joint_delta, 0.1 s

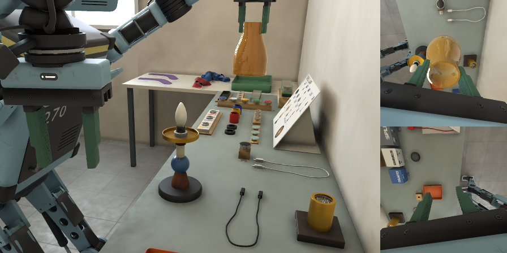R joints 157 72 -111 104 108 -107 109, 420 -424 358, 0 0 -100, -97 -24 0, 51. L joints 149 15 -105 36 115 -114 95, 595 233 500, 1 0 -100, 96 -29 1, 57. Torso joints 432. Base. Camera 656 -736 529, -23 91 -33, 97 25 2

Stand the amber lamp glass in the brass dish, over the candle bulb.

L534548538657530503593493 B500500500
